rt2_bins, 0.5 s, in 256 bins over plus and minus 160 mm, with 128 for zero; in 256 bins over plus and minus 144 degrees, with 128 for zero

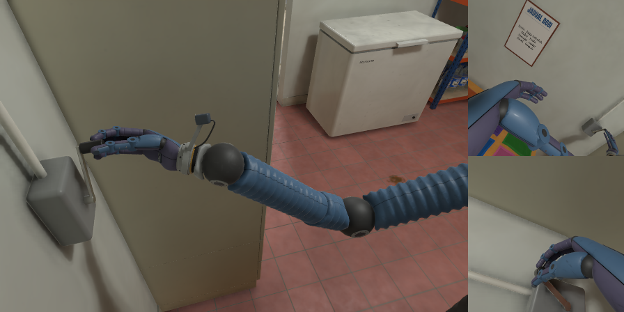R 1041 -444 1310, 92 22 33, 30 -93 -22, 20, tips 13 26 146, 24 57 142, 6 65 143, -10 53 137. L 605 172 1437, 54 -82 -19, -83 -55 3, 116, tips 15 27 139, 23 -111 142, 6 -111 142, -11 -111 137. Camera 905 24 1662, -18 -71 -68, -96 26 -2

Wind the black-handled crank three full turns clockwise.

0 130 205 112 74 129 127 244 129 128 128 128 128 128 128 128 128 128 128 128 128 127 128 128 128 128 0 128 128 128 128 128 128 128 128 128 128 128 128
